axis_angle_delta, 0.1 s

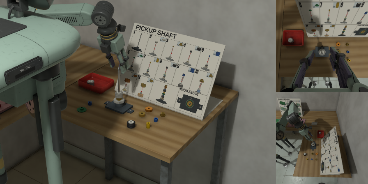R 597 -20 192, 36 0 -93, 0 -100 0, 48. Base. Camera -683 -969 953, 73 49 -48, 56 -83 1

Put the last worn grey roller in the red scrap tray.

position: 0.0 0.1 -4.6; rotation: -0.79 -0.41 -0.45 0.4
